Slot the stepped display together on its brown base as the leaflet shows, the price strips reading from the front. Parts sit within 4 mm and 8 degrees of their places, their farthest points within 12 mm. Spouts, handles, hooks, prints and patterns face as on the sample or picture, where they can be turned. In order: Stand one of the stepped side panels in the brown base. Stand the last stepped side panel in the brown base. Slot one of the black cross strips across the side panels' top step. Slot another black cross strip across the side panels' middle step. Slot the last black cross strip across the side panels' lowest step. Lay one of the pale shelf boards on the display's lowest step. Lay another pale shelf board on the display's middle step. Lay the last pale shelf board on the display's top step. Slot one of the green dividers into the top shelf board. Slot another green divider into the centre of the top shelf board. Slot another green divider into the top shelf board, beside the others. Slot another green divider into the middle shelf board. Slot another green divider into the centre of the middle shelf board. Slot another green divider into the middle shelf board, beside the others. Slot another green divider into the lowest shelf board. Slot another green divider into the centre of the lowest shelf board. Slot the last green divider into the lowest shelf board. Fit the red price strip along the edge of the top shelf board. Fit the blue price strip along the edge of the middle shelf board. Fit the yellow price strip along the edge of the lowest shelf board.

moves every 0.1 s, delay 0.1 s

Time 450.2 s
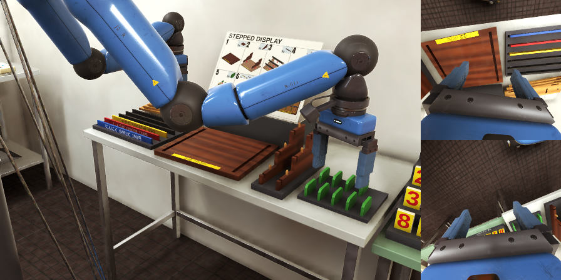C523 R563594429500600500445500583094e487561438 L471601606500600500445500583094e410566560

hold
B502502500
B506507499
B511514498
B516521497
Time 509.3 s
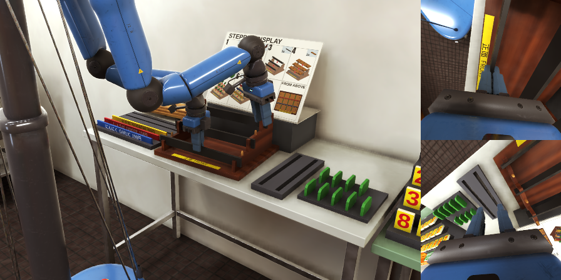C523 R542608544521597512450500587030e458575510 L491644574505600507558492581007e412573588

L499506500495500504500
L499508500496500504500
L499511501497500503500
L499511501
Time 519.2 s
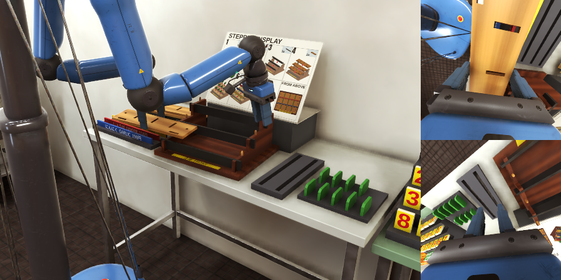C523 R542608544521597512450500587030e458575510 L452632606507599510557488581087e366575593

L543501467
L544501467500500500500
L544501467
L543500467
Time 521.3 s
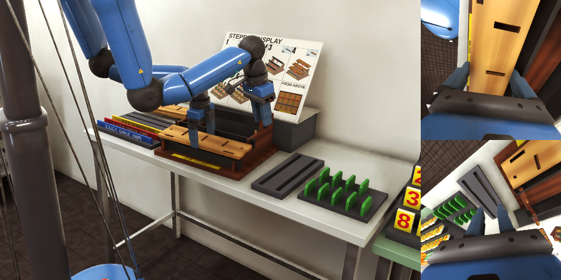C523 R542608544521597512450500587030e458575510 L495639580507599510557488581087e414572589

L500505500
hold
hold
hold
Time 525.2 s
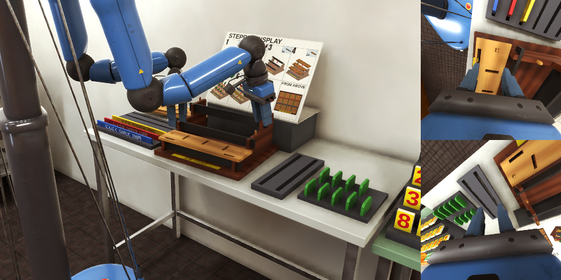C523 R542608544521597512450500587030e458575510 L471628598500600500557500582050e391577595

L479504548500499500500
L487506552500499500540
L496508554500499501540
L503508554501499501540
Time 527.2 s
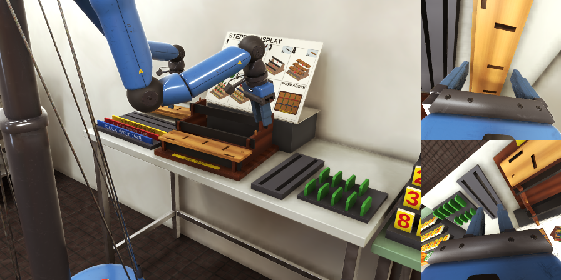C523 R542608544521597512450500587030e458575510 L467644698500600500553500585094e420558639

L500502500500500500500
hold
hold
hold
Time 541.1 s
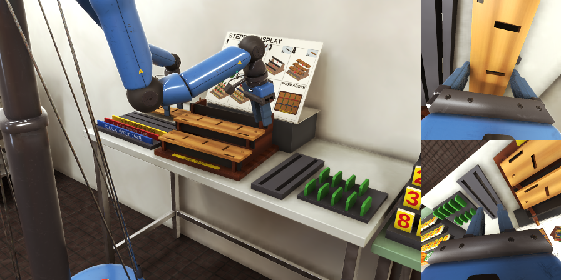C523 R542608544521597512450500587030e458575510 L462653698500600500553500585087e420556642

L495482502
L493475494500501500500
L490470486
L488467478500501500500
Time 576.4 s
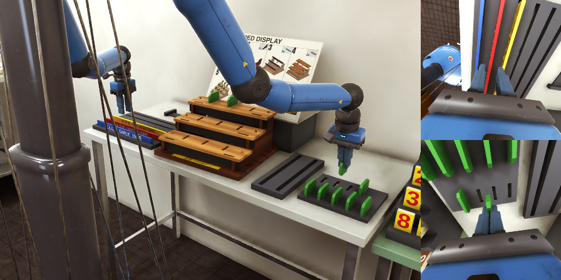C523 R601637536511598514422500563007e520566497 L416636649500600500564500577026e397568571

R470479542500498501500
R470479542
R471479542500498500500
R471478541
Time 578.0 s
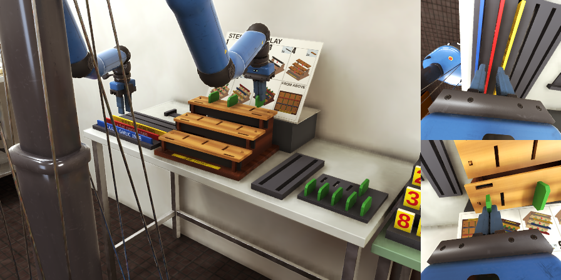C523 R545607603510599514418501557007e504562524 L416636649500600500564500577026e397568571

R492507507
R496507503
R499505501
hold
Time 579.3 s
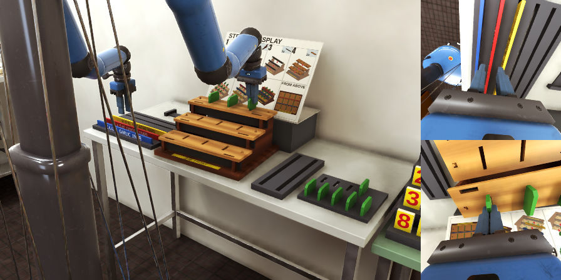C523 R541612607510598514418500557007e502561526 L416636649500600500564500577026e397568571

R499506500
R500508499
R500510499
R500511499
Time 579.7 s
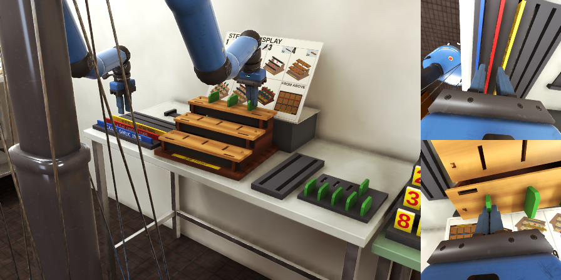C523 R541614607511598515418500557007e502561525 L416636649500600501564499577026e397568571

hold
hold
R500504499
R500502499499500500521
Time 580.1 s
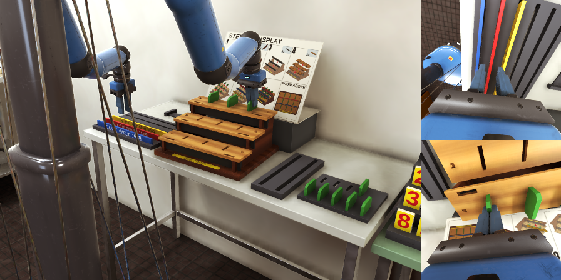C523 R541614607510598515418500557007e502561525 L416636649500600501564499577026e397568571

R500501499
hold
hold
hold
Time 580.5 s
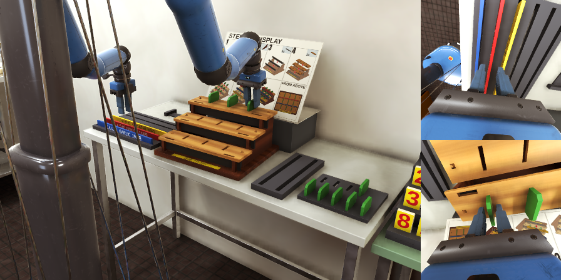C523 R541615607510598514418501557028e502561525 L416636649500600500564500577026e397568571

hold
R499498500
R499490500
R501481499
R506479493
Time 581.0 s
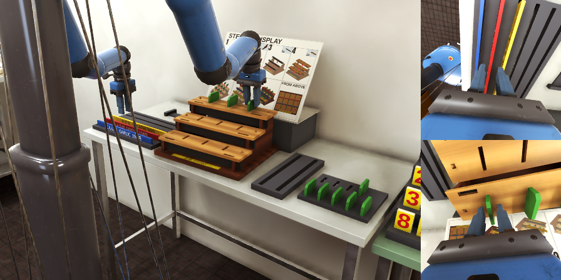C523 R541613607510598514418501557028e502561525 L416636649500600500564500577026e397568571

R511482485
R520490473
R529498463500501500500
R533502458
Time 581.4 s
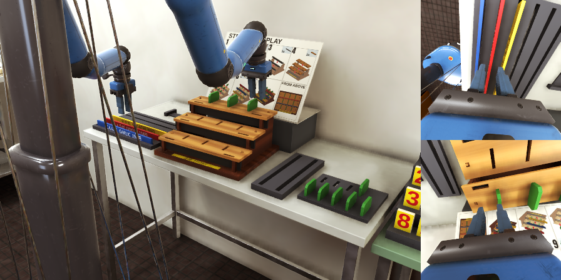C523 R548606598511598514418501557028e505564519 L416636649500600500564500577026e397568571

R535504457500501500500
R535508457500502500500
R534511458
R532513458500501500500
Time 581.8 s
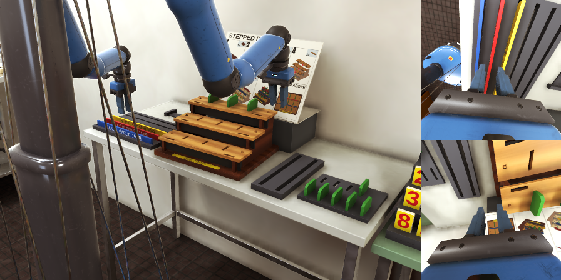C523 R562608582511598514419500559028e508567512 L416636649500600500564500577026e397568571

R532516458
R532519459500501500500
R532520460
R532521460499501500500
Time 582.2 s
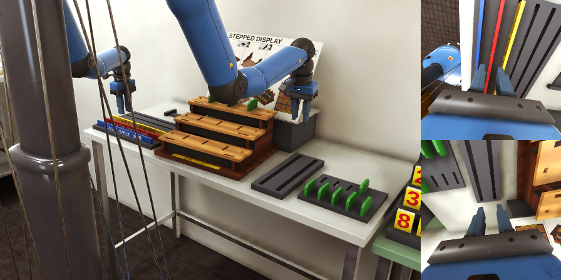C523 R579616562510598514420499560028e513568503 L416636649500600500564499577026e397568571

R532521460499502499500
R532521460500502499500
R532521460
R532521460500501500500
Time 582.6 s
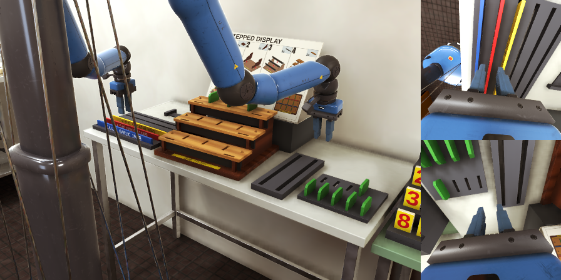C523 R594626545510598514421500562028e519567498 L416636649500600500564500577026e397568571

R531521460
R530519462500501499500
R528518465
R524516470500501500500
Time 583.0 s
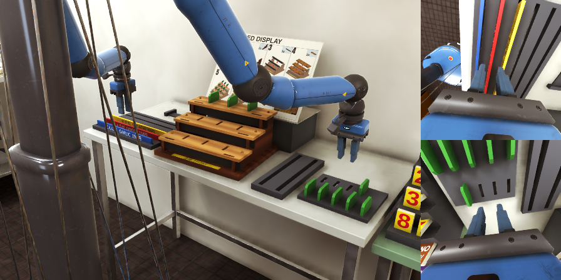C523 R607634530510598514422499563028e527564495 L416636649500600500564500577026e397568571

R518514477
R511513486
R505512493
R501509498
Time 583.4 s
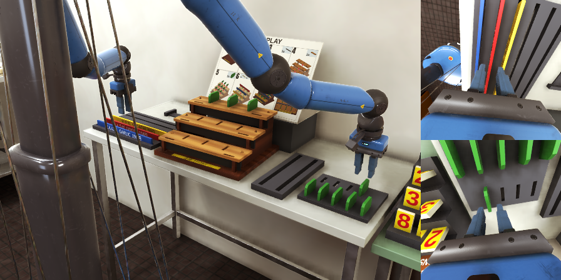C523 R616642520510598514423499563028e537557493 L416636649500600500564500577026e397568571

R500505500
hold
hold
hold
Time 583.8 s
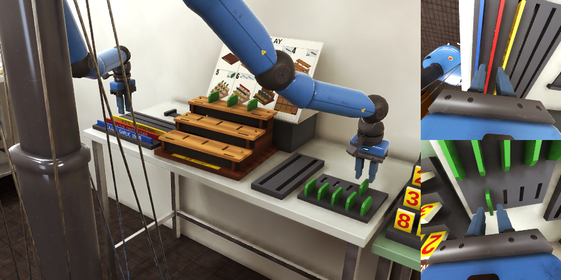C523 R616644519511598514423499563028e538556493 L416636649500600500564500577026e397568571

hold
R500509499
R500517499
R501517500
R500514500
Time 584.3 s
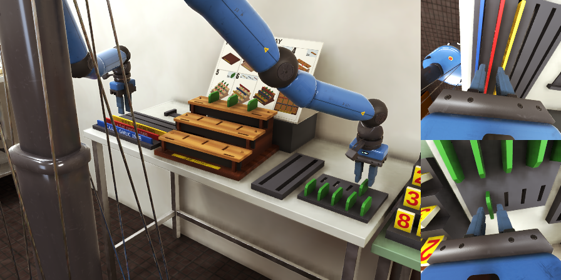C523 R616648519511598514423499563028e541553493 L416636649500600500564500577026e397568571

R500507500
hold
hold
R499499500499501500472
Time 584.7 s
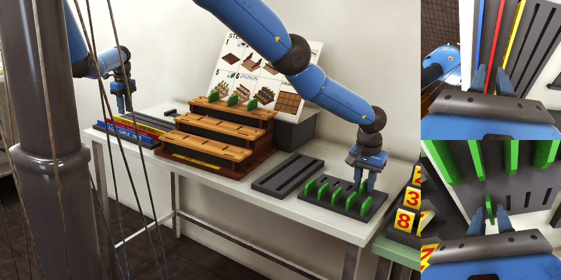C523 R617651519511598514423499563028e547547495 L416636649500600500564500577026e397568571

hold
R500500500500500500500
hold
hold
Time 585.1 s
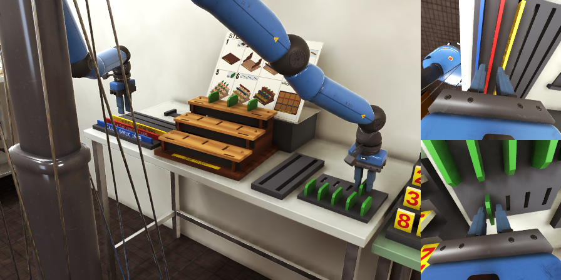C523 R616651519511599513423500564009e547547495 L416636649500600500564500577026e397568571

hold
R500498500
R500491500
R499483501
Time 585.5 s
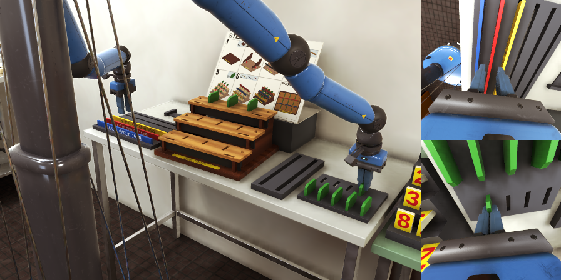C523 R616651519511599513423500564007e547548495 L416636649500600500564500577026e397568571

R492477506
R484474512
R474476520500499500500
R466479528500498500500
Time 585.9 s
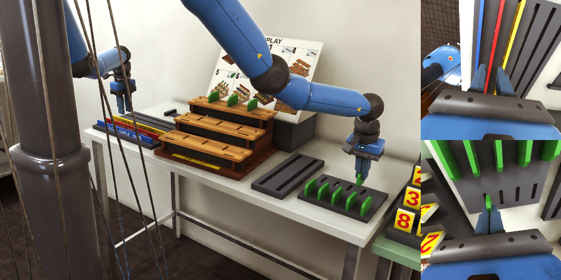C523 R613642522511599513423500564007e533560493 L416636649500600500564500577026e397568571

R461482532
R460482533500499500500
R461482532500498500500
R461482532
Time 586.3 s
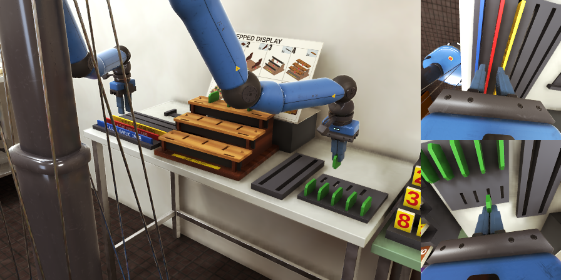C523 R594632536512598513422501562007e514570494 L416636649500600500564500577026e397568571

R461482532501499501500
R461482532501499501500
R462482532500498501500
R462482533
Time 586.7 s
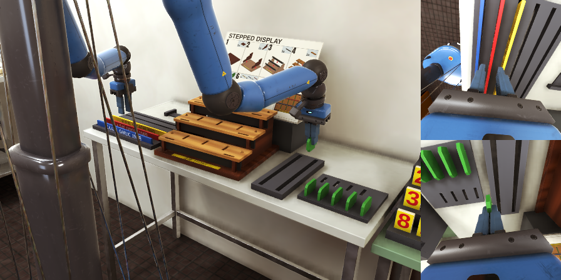C523 R577624549511598514420500561007e504573495 L416636649500600500564500577026e397568571

R461482532500499500500
R461482532500498500500
R462482532
R462483532501499501500
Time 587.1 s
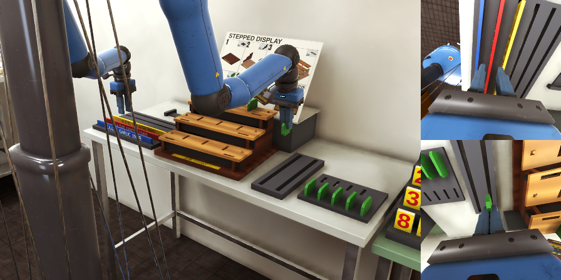C523 R559615563511598513419501559007e499574498 L416636649500600500564500577026e397568571

R461486533501499501500
R460489533
R460493533
R459497534
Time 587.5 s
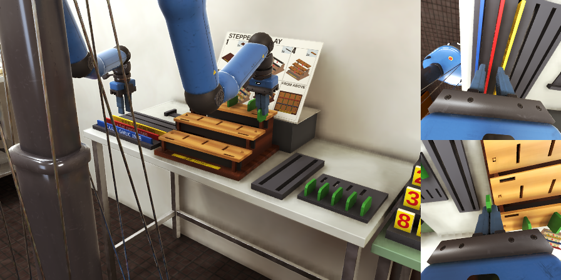C523 R543610575510598514419500558007e496573501 L416636649500600500564500577026e397568571

R459499534500499500500
R459499533
R460499533
R460500534
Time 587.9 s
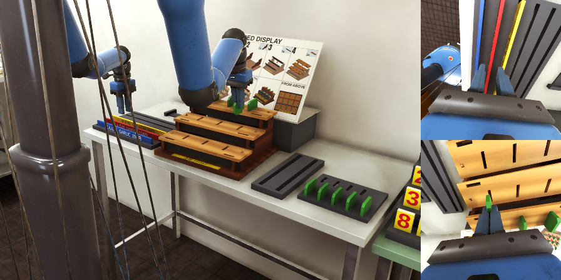C523 R522609591511598514418501557007e491571510 L416636649500600500564500577026e397568571

R460500534
R460499533
R463499530
R468500526
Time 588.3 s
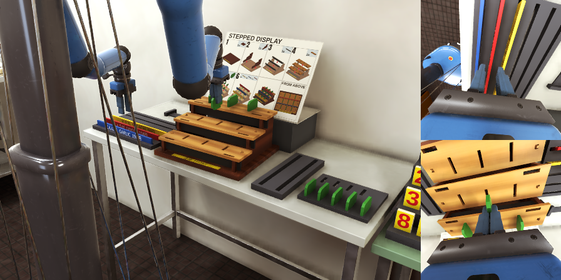C523 R506609603510598514418501557007e487568518 L416636649500600500564500577026e397568571

R475503520
R482508514
R491516508
R498523502
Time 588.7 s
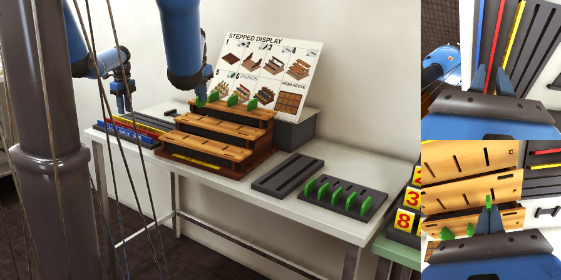C523 R493612613510598514418501557007e483564525 L416636649500600500564500577026e397568571

R500522499
R500516499
R500509499
R500505499
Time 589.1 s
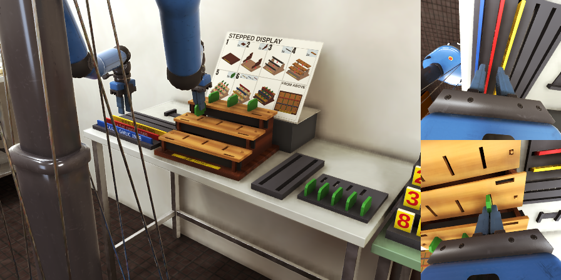C523 R493621613510598514418500557007e483565524 L416636649500600500564500577026e397568571

R500503500
R500501500
hold
hold
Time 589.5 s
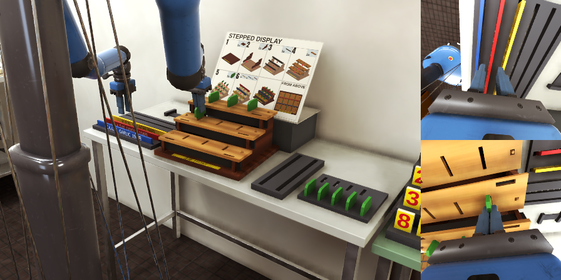C523 R493622613510598514418500557007e483565524 L416636649500600500564500577026e397568571

R500501500
R500503500
R500505500
R500507500
R500507500
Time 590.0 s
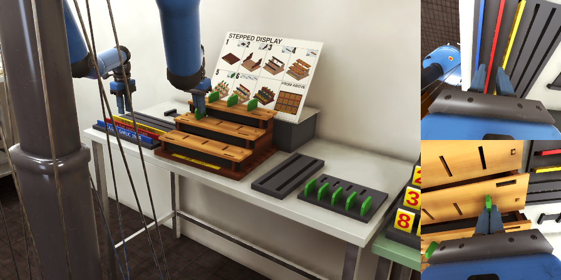C523 R493623613510598514418500557007e483565524 L416636649500600500564500577026e397568571

R500507499
R500509499
R500511499
hold
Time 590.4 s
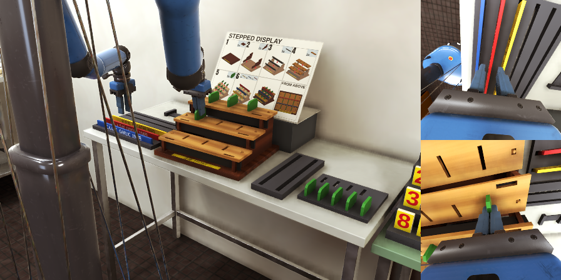C523 R493625613510598515418500557007e483565525 L416636649500600501564499576026e397568571

hold
R500504499
R500501499499500500521
hold
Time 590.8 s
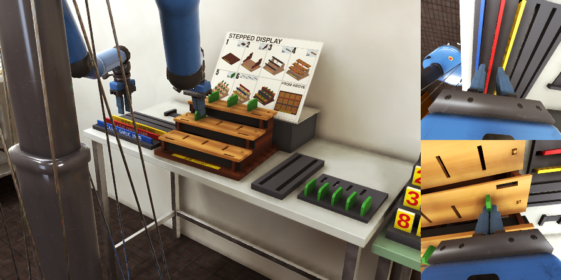C523 R493626613510598514418500557007e483565525 L416636649500600501564499577026e397568571

hold
hold
hold
R500499500
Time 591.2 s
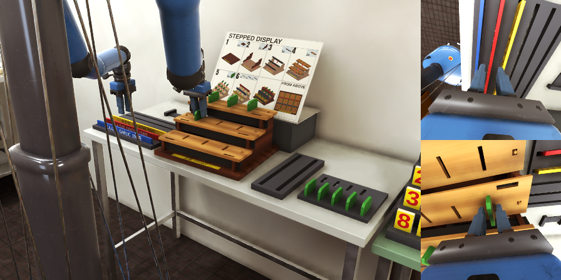C523 R493626613510599514418501557028e483565525 L416636649500600500564500577026e397568571

R500498500
R500490500
R501482499
R504480494
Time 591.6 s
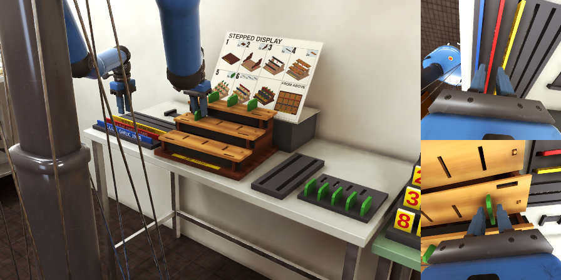C523 R493624613510599514418501557028e483565525 L416636649500600500564500577026e397568571

R510482487
R519489477
R528497467500501500500
R533501461
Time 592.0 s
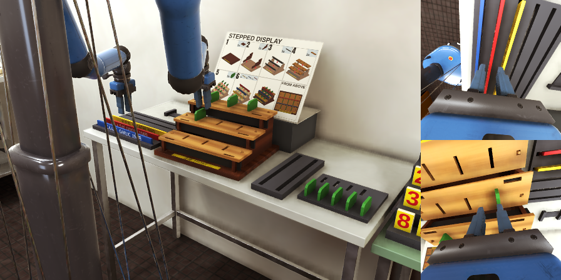C523 R498617607510599514418500557028e485567520 L416636649500600500564500577026e397568571

R534502458500501500500
R534503458500501500500
R533505459500501500500
R533507460
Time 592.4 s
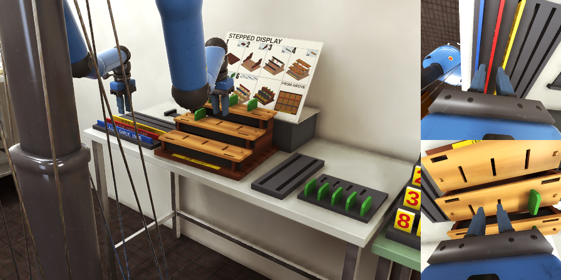C523 R515618588510598514419500559028e488574502 L416636649500600500564500576026e397568571

R533509459499501499500
R533510459499502499500
R533512460
R533513460500501500500
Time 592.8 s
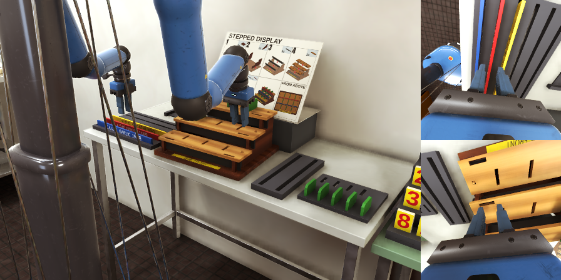C523 R529621573510599514420500560028e489576493 L416636649500600500564500577026e397568571

R533513460
R533513461500501499500
R532514461
R533514460499501500500
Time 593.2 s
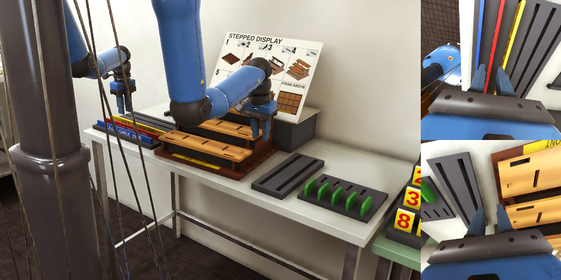C523 R544627555510598514421500561028e488577486 L416636649500600500564500577026e397568571

R533513460499502500500
R533513461
R533513461500501499500
R531513462
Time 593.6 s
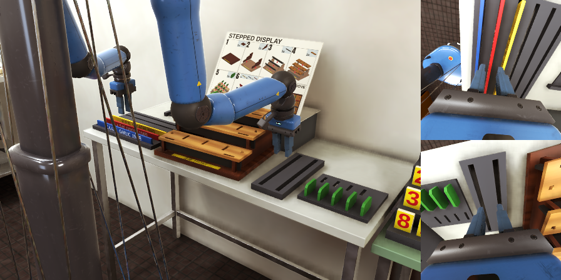C523 R562634536510599514422500562028e490577483 L416636649500600500564500577026e397568571

R528512466
R524510472499501500500
R519510478
R511510487
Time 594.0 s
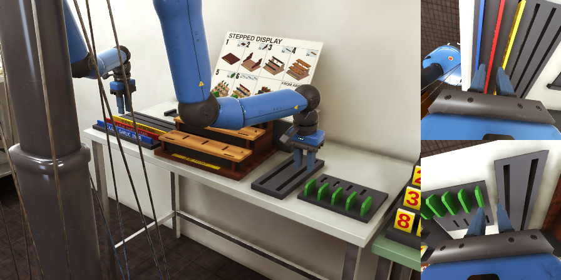C523 R574639523510599513423499563028e495576484 L416636649500600500564500577026e397568571

R505510494
R501508498500501499500
R500505500
hold
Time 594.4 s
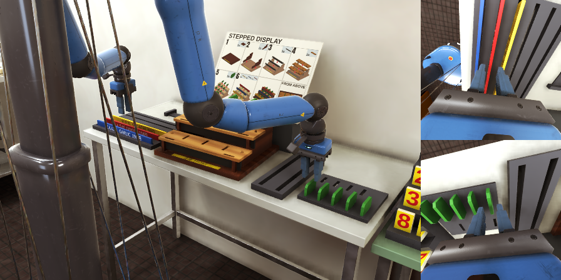C523 R576643520511599513423500564028e496576484 L416636649500600500564500577026e397568571

R500500500
hold
hold
R500505500
R500511500
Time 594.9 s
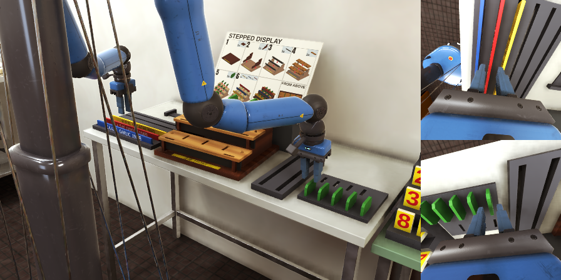C523 R576644520511598513423500564028e495576484 L416636649500600500564500577026e397568571

R500514499
R500514499
R500511500
R500507500
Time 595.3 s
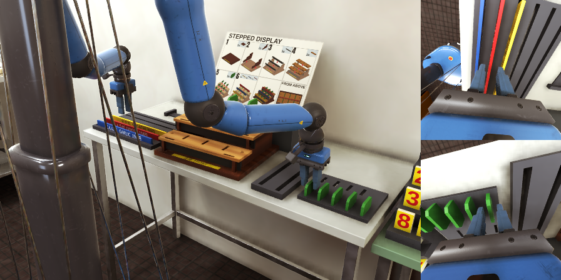C523 R576650520511598513423500564028e496576484 L416636649500600500564500577026e397568571

R500504500
hold
hold
R500499500500500500472
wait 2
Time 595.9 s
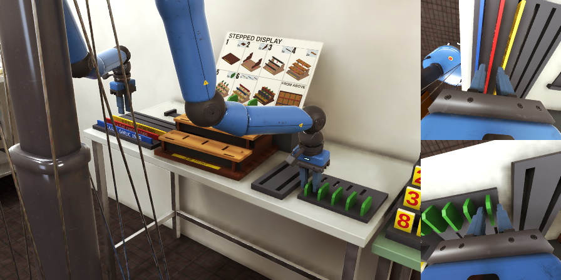C523 R576652520511598513423500564028e497576484 L416636649500600500564500577026e397568571

hold
hold
hold
R500498500
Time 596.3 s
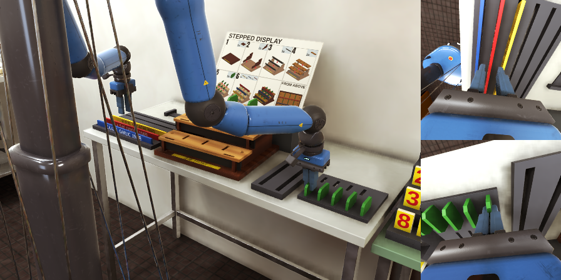C523 R576652520511598513423500564007e497576484 L416636649500600500564500577026e397568571

R500490500
R499481500
R499470501
R497465504
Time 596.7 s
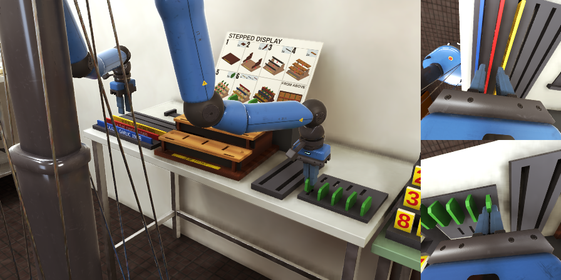C523 R576643520512598513423500564007e495576484 L416636649500600500564500577026e397568571

R488471515500499501500
R479479527
R473484536500499500500
R469486541
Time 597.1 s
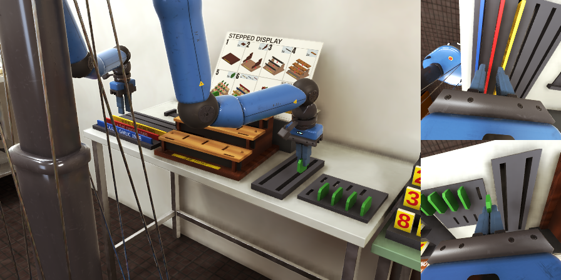C523 R568633531511599513422501563007e491577484 L416636649500600500564500577026e397568571

R468487542501499500500
R469486542501498501500
R469486542
R469487542500499500500
